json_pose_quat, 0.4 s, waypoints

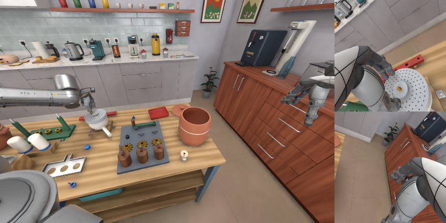R 567 -290 372, 0 0 -100, 100 0 0, 104, tips 9 -10 133, 25 112 135, 7 113 135, -11 113 131. L 532 641 187, -1 0 -100, -75 -66 1, 49, tips 13 -18 134, 26 -83 135, 7 -83 135, -11 -43 71. Base. Head 18 38. Camera 137 28 611, 75 24 -62, 31 -95 0
{"right": {"position": [0.567, -0.290, 0.372], "rotation": [0.001, -0.707, -0.707, 0.001], "gripper": 0.104, "thumb": [0.009, -0.010, 0.133], "index": [0.025, 0.112, 0.135], "middle": [0.007, 0.113, 0.135], "ring": [-0.011, 0.113, 0.131]}, "left": {"position": [0.532, 0.641, 0.187], "rotation": [0.003, 0.911, -0.412, -0.003], "gripper": 0.049, "thumb": [0.013, -0.018, 0.134], "index": [0.026, -0.083, 0.135], "middle": [0.007, -0.083, 0.135], "ring": [-0.011, -0.043, 0.071]}, "base": [0.000, 0.000, 0.000], "head": [0.313, 0.665]}

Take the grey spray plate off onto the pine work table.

{"right": {"rotation": [0.001, -0.707, -0.707, 0.000]}, "left": {"position": [0.535, 0.641, 0.152], "rotation": [0.001, 0.908, -0.419, 0.000], "index": [0.026, -0.084, 0.135], "middle": [0.007, -0.084, 0.135], "ring": [-0.011, -0.044, 0.071]}}
